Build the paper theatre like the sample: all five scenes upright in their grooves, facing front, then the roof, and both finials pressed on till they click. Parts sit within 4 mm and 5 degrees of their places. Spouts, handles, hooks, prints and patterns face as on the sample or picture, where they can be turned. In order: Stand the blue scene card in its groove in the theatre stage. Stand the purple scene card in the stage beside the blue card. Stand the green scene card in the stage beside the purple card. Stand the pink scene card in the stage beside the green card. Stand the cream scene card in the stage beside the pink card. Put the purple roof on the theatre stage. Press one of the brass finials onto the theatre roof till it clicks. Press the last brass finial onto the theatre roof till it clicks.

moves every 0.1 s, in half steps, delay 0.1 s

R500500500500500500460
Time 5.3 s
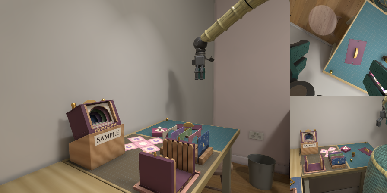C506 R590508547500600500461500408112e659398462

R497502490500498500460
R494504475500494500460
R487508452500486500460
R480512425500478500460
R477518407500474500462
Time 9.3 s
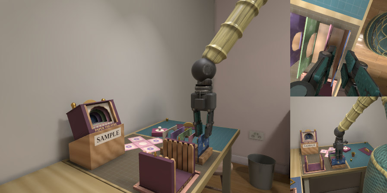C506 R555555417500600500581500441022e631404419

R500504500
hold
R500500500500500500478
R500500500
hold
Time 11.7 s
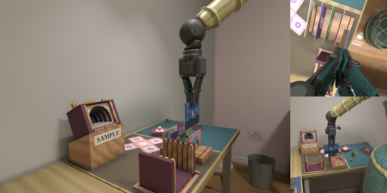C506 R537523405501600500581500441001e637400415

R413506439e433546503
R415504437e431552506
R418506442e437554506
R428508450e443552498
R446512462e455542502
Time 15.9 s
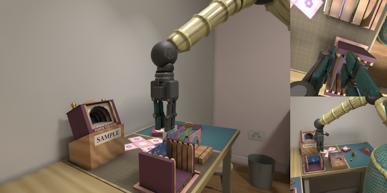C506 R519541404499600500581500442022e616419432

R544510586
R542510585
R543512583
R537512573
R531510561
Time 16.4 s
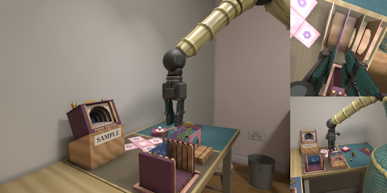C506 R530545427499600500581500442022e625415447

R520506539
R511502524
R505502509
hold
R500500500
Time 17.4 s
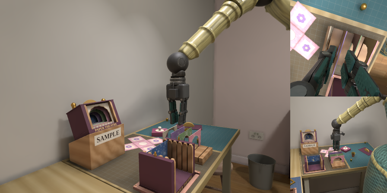C506 R533547434500600500581500441022e626414451

R500534497
R498534496
R498530499
R500522500500500500478
R500512500
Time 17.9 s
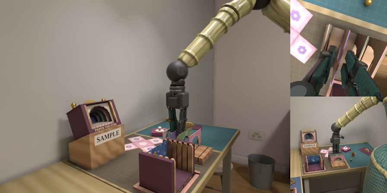C506 R533555433500600500581500441021e622418450

hold
hold
R500500500
hold
R500498500
R500484500
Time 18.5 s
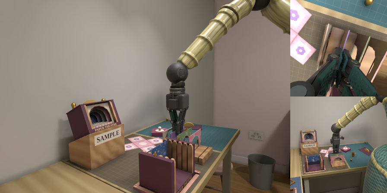C506 R533556433500600500581500441001e622418450

R500464500
R500434500
R500410500
R500398497
R499400492
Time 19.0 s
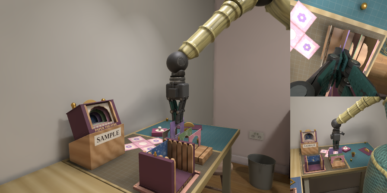C506 R533539433499600500581501441001e631410450

R489418468
R477440443e500492472
R467472420
R461494405
R459504401
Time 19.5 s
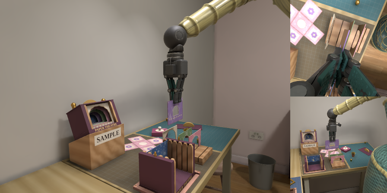C506 R527523419500600500581500441001e630408440

R462506400
R462506403
R462504406
R465506413
R472508426
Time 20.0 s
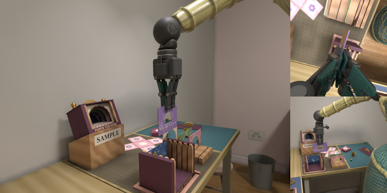C506 R517524392500600500581500441001e619415423

R482512455
R492516478
R498512493
hold
hold
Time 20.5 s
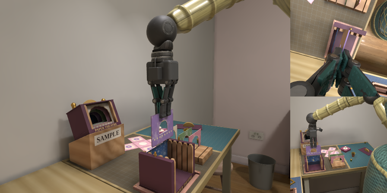C506 R513527383500600500581500441001e616418419

hold
hold
R498508499
R498516496
R498524496
R500530497
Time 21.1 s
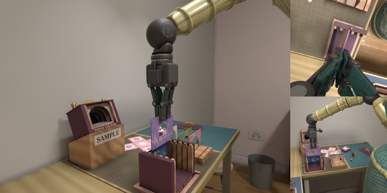C506 R513530383500600500581500441001e615419418

R500540500500498500500
R500548500
R500558500
R500562500
R500560500
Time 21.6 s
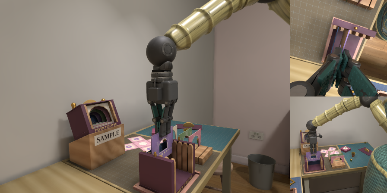C506 R513544383500600500581500442001e610424418

R500552500
R500536500
R500522500500500500510
R500510500
R500504500500500500504
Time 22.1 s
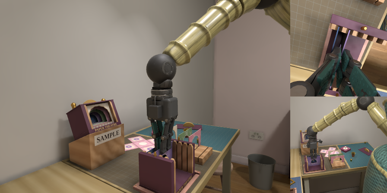C506 R513554383500600500581500441016e606428417

hold
hold
hold
hold
hold
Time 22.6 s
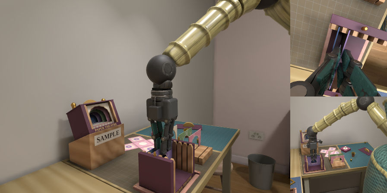C506 R513554383500600500581500441007e606429417

R501486498
R502470501
R505446507
R510434516
R526452541
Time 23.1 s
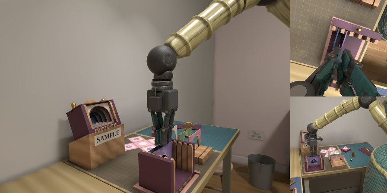C506 R514543384500600500581500442007e611423419

R540480565500500500515
R547498579
R550504581
R550506581
R549508583
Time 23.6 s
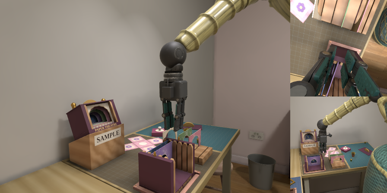C506 R526542405500600500581500442022e621414433

R550512581
R548514577e530486555
R543512568
R536510557
R523506539
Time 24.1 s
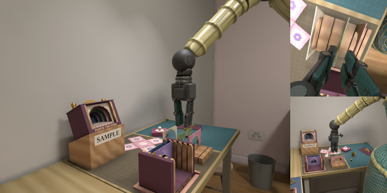C506 R539545425500600500581500442022e629410446

R514504521
R507502511
hold
hold
hold
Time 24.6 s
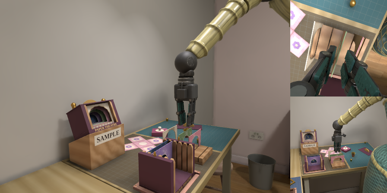C506 R541546429500600500581500442022e630410448

R498512499
R497524498
R496534499
R496538499500502500500
R498530499
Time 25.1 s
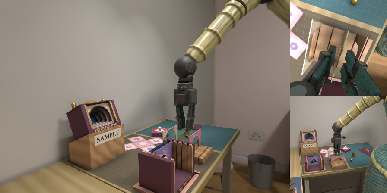C506 R540553428500600500581500441022e626413448

R501520498
R501510498
R500504500
hold
R500500500500500500478
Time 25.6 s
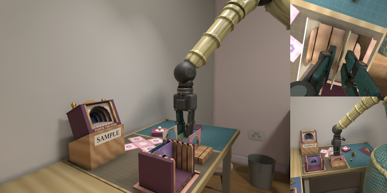C506 R540556428500600500581500441022e625415447

hold
hold
R499500502
hold
hold
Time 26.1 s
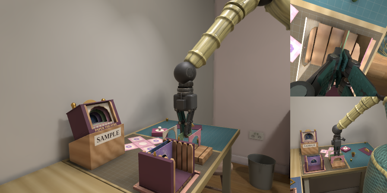C506 R540556428501600499581499441001e625415448

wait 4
R499492502
R499476502
R497450500
R498422499
R498402499
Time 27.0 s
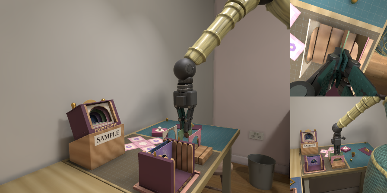C506 R540548428501600500581499441001e630410448

R501394498
R492406484
R478426460
R467454433
R458482415
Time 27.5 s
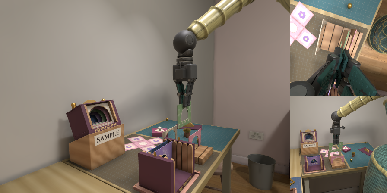C506 R537524422500600500581500441001e637404443

R454500407
R452506406
R454506404
R454504404
R457504412
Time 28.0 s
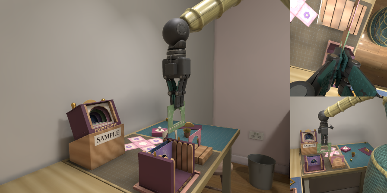C506 R524523396501600500581500441001e625410425

R463506424
R472510445
R485516468
R494514488
hold
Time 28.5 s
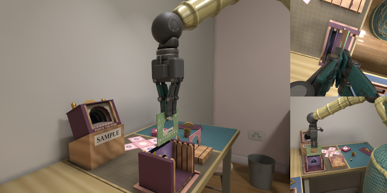C506 R517526381500600500581500441001e618415417

hold
R500500500500498500500
hold
hold
R500508497
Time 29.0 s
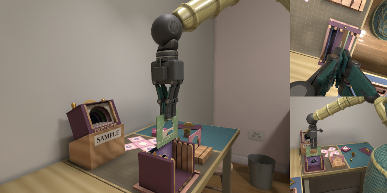C506 R516527381500600500581500442001e618415417

R498516496
R498524496
R498530499
R500538500
R500548500
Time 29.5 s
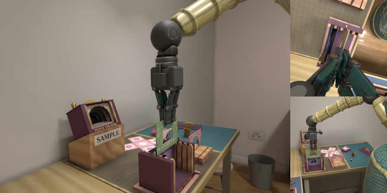C506 R516533380500600500581500442001e615418416

R500558500
R500564500
R500562500e478526503
R500554500e479526514
R502538501e482522519
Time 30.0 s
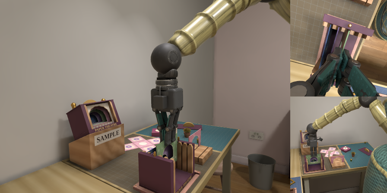C506 R516549380501600500581499441001e609425417

R500524500500500500510e488516518
Re494508511
R500502500
R500502500
hold
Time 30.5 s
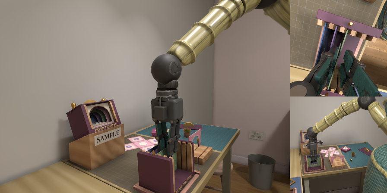C506 R516554380501600500581500441016e607428419

R499502502500500500493
hold
hold
hold
hold
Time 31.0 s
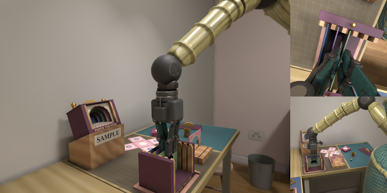C506 R516554380501600500581500441008e607428419

R500486500
R502470501
R505446504
R513434513
R528452538
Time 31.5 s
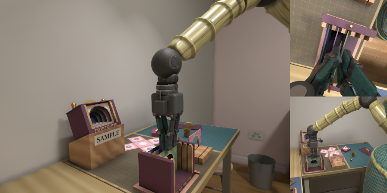C506 R517546381500600500581500441008e612422421

R545478562500500500514
R555496575
R557504576
R557508576
R557510576e539478557
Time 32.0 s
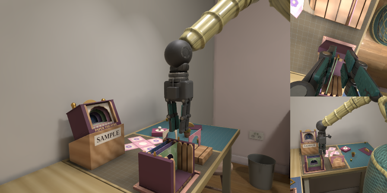C506 R530542399500600500581500441022e623413434

R557510576e539480557
R557510573
R550512566
R540510552
R527508537
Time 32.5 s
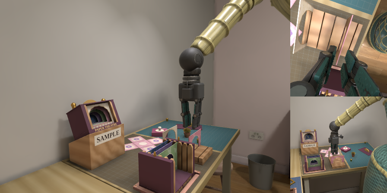C506 R545545419500600500581500441022e632408447

R515504522
hold
R502500501
hold
hold
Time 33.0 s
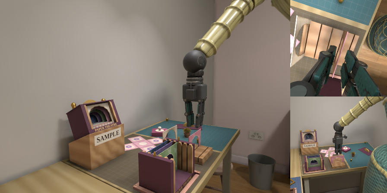C506 R548546423500600500581500441022e634408449

R500510497
R499524494
R501534496
R500536497
R501530498
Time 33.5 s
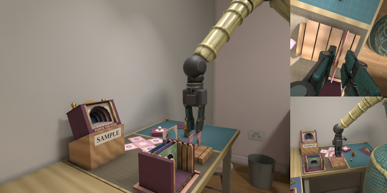C506 R548552422500600500581500441022e630410448

R501522498
hold
R500502500
R500500500500500500478
hold
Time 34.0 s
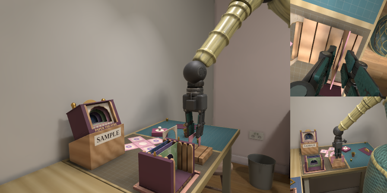C506 R548555422500600500581500441021e628412447

hold
hold
hold
hold
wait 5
R501486498
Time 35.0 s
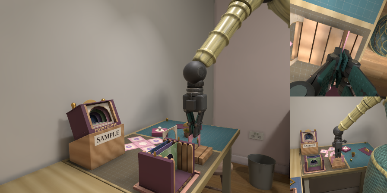C506 R548555422500600500581500441001e628412447

R501466498
R501436498
R500412500
R500400500
R497400495
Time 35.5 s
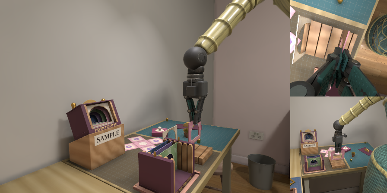C506 R548537422500600500581500441001e639404449

R484416475
R469438449
R453468427500500500500
R445494415
R443504414
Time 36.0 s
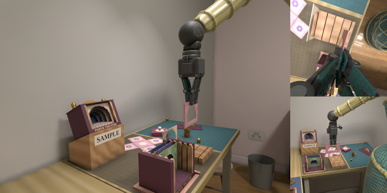C506 R539523407501600500581500441001e637403439

R443506411
R445504412
R446504414e452532448
R452506423e457532455
R459510439
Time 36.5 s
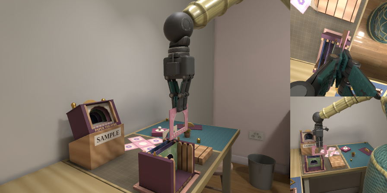C506 R524524384501600500581500441001e623412424

R474512462
R489516481
R497510495
hold
hold
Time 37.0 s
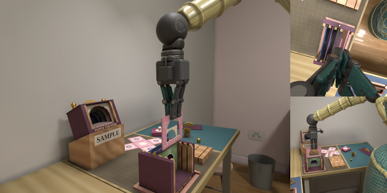C506 R520527378500600500581500441001e619415420

hold
R501508498
R501518496
R498526496
R498530499
R500538500
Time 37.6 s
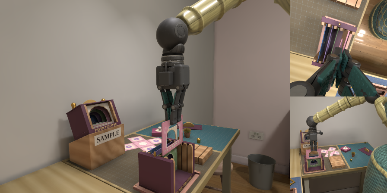C506 R520532378500600500581500441001e617417419

R500548500
R500558500
R500564500
R500560500
R500552500
